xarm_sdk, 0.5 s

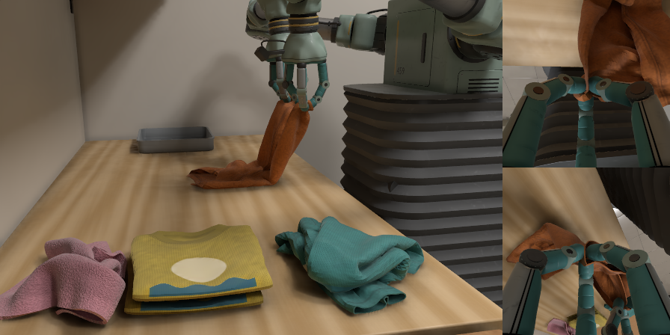R 363 -98 178, -8 12 -99, -49 86 14, 3, tips 0 -10 144, 8 4 143, -8 4 143. L 364 44 177, -8 -12 -99, 57 -82 5, 2, tips 0 10 144, 7 -4 143, -7 -4 143. Base. Camera 659 992 289, -18 -95 -24, -98 19 0
right.set_servo_cartesian([363.2, -97.5, 177.5, 171.8, -0.9, -150.3])
right.set_gripper_position(16)
right.move_thumb(0.0, -9.8, 144.1)
right.move_index(7.6, 4.3, 143.4)
right.move_middle(-8.4, 4.4, 143.0)
left.set_servo_cartesian([364.1, 44.4, 177.3, 177.3, 7.7, 34.7])
left.set_gripper_position(9)
left.move_thumb(0.0, 10.0, 143.9)
left.move_index(7.0, -3.9, 142.9)
left.move_middle(-6.9, -4.3, 143.3)
base.move(0.0, 0.0, 0.0)

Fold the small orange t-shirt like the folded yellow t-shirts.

right.set_servo_cartesian([402.5, -97.1, 172.1, 170.8, -2.2, -150.3])
right.set_gripper_position(96)
right.move_thumb(0.0, 9.9, 131.3)
right.move_index(-17.1, -9.8, 123.5)
right.move_middle(16.3, -9.5, 123.2)
left.set_servo_cartesian([402.6, 44.1, 172.7, 178.1, 8.8, 34.4])
left.set_gripper_position(99)
left.move_thumb(0.0, -9.6, 131.1)
left.move_index(-17.9, 10.1, 122.9)
left.move_middle(16.8, 9.7, 123.3)
base.move(0.0, -0.1, 0.0)
